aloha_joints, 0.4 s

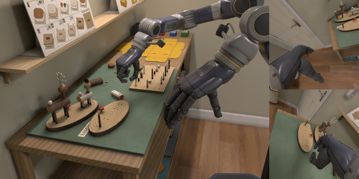R joints 39 71 -86 90 63 -52 12, 559 -66 107, 6 5 -100, 76 65 8, 5, tips 17 33 106, 18 62 108, 6 43 74, -10 40 66, -22 39 59. L joints 85 57 -48 123 60 -106 19, 374 380 233, 0 0 -100, -99 -17 0, 96, tips 15 12 123, 21 -106 124, 4 -106 125, -13 -107 122, -28 -104 102. Torso joints 561. Base. Camera 475 897 565, 5 -89 -45, -100 -4 -3
[1.486, 0.997, -0.829, 2.150, 1.043, -1.854, 0.324, 1.00, 0.015, 0.012, 0.123, 0.021, -0.106, 0.124, 0.004, -0.106, 0.125, -0.013, -0.107, 0.122, -0.028, -0.104, 0.102, 0.677, 1.231, -1.505, 1.567, 1.092, -0.911, 0.204, 0.05, 0.017, 0.033, 0.106, 0.018, 0.062, 0.108, 0.006, 0.043, 0.074, -0.010, 0.040, 0.066, -0.022, 0.039, 0.059, 0.561, 0.000, 0.000, 0.000]

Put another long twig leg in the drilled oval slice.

[1.485, 0.998, -0.829, 2.150, 1.043, -1.854, 0.325, 1.00, 0.015, 0.012, 0.123, 0.021, -0.106, 0.124, 0.004, -0.106, 0.125, -0.013, -0.107, 0.122, -0.028, -0.104, 0.102, 1.002, 1.209, -1.544, 1.732, 1.215, -0.926, 0.003, 0.05, 0.017, 0.033, 0.106, 0.018, 0.062, 0.108, 0.006, 0.043, 0.073, -0.010, 0.040, 0.066, -0.021, 0.039, 0.059, 0.561, 0.000, 0.000, 0.000]
